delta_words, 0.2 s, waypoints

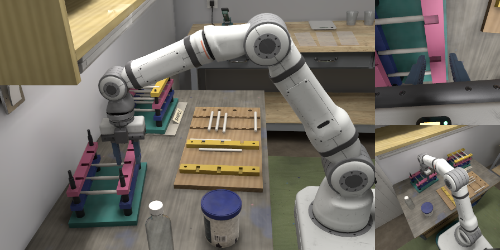R -198 585 876, 0 100 -1, 100 0 0, 41. Base. Camera 706, -3 49 87, 100 6 0

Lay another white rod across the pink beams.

R up 4 tipaway 0 B500500500
